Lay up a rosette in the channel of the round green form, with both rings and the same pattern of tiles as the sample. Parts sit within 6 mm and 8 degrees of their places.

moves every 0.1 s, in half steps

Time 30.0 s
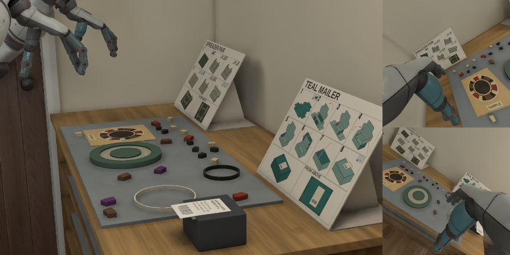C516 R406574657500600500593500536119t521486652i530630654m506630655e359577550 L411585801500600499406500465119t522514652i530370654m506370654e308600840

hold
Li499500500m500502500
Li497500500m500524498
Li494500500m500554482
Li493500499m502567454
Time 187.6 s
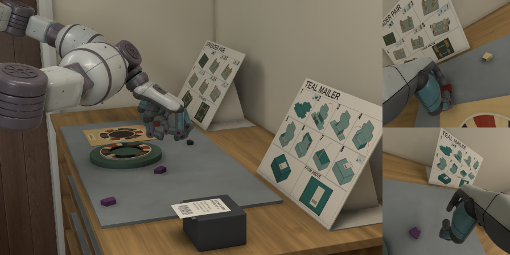C516 R478626663500600500595500469013t524534633i526582636m509554593e406571565 L464651806500600500415500448007t524463633i527426635m509446590e338557831

L500482500m500500496
L499466498499502498500m500500496
L496452487500508500500m500500496e488476510
L494448471500518500500m500500496e488472510
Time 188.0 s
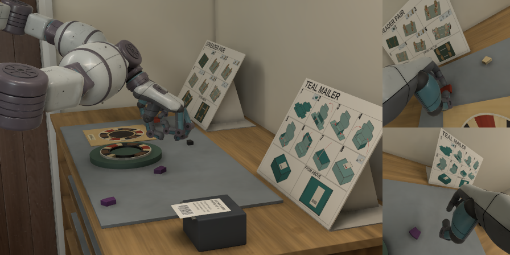C516 R479626663500600500595500469013t524534633i526582636m509554593e407570565 L463646806500600500414500449006t524463634i527426636m509446586e337554832

L490448441499536502500
L486456419499550502500m500499497
L480474406499558504500
L480490404499560504500
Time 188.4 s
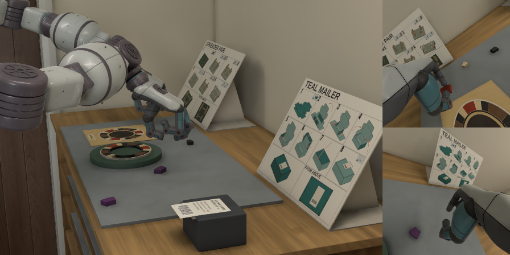C516 R478626663500600500595500469013t524534633i526582636m509554593e406571565 L461637791499600500403499477007t524463634i527426636m509445582e334551833

L482498403497562505500e510490497
L484502403497562503500e517490495
L484500403499562502500
L479502402499560504500
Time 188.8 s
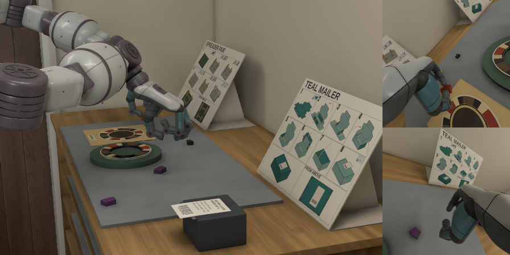C516 R478626663500600500595500469013t524534633i526582636m509554593e407571565 L457637772497600502402497520007t524463634i527426636m509445582e337549833

L481500401499560504500
L481500401499562504500
L481502401499562504500e546500477
L481500401501560504500e551500474
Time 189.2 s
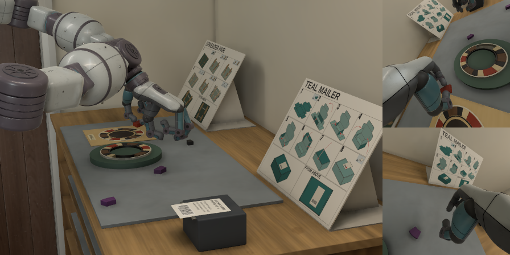C516 R478626663500600500595500469013t524534633i526582636m509554593e407571565 L452637753496600504419494558007t524463634i527426636m509445582e344549829

L483500401501560504500e556504470
L479504400501562504500e559512467
L479504400501562504500e562514462
L481498401501560504500
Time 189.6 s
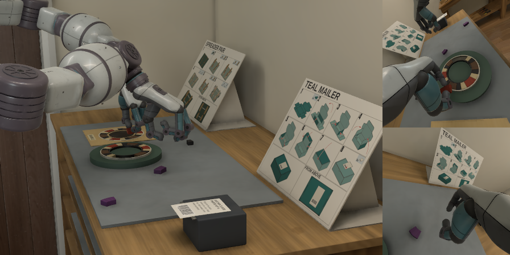C516 R478626663500600500595500469013t524534633i526582636m509554593e407571565 L448637734497600508450492586007t524463634i527426636m509445582e356551823

L481498401503560503500
L479504402503560503500
L479512402502560501500e571518441
L482520403502558501500e569518435
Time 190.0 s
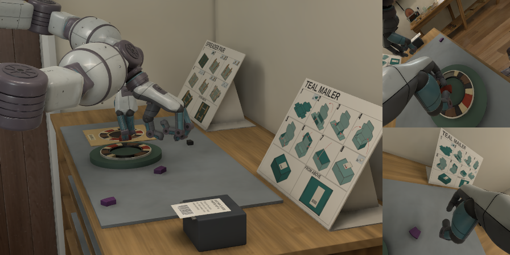C516 R478626663500600500595500469013t524534633i526582636m509554593e407571565 L444638714499599511489489599007t524463634i527426636m509445582e369554813

L483526417502550501500e562520439
L486526435502540501500e548520447
L488524458500528500500
L495514474500518500500
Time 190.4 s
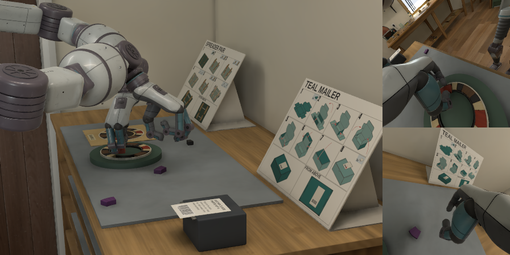C516 R479626663500600500595500469013t524534633i526582636m509554593e406571565 L441643700503599512519488598007t524463634i527426636m509445582e379558802

L497506488500508500500
hold
hold
hold
hold
